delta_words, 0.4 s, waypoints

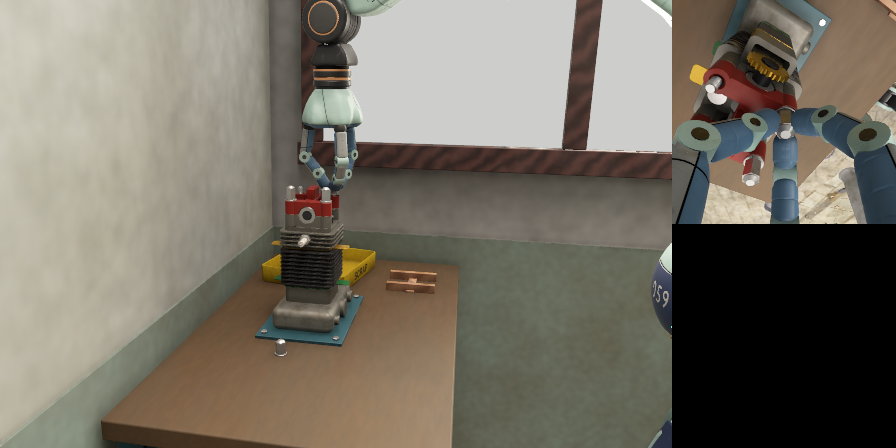R -4 178 985, 1 100 1, 98 -1 -20, 9, tips 0 -12 146, 11 8 146, -10 7 146. Base. Camera 411, 0 25 97, 100 -1 0

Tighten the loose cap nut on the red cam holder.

R left 1 near 1 tipaway 0 open 9t500495500i504502500m495502500 B500500500
